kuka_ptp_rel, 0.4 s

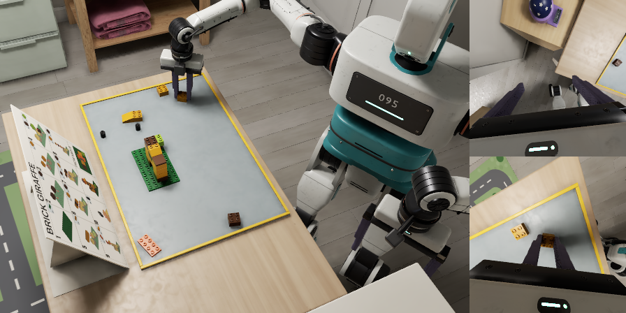R joints 99 126 -109 102 -98 80 130, 153 -634 24, 1 0 -100, -46 89 0, 31. L joints 112 36 -90 89 -72 103 -125, 475 180 285, 0 0 -100, 0 -100 0, 128. Torso joints 327. Base. Camera 1082 162 1193, -54 -33 -77, -58 81 6

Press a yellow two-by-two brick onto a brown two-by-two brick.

R: PTP_REL {A1 0.12, A2 -4.37, A3 4.48, A4 2.10, A5 1.43, A6 4.84, A7 1.53}
R: GRIP(19.7)
L: PTP_REL {A1 0.18, A2 -0.12, A3 0.08, A4 -0.28, A5 0.13, A6 0.23, A7 -0.09}
SET_torso({t1 -2.2})
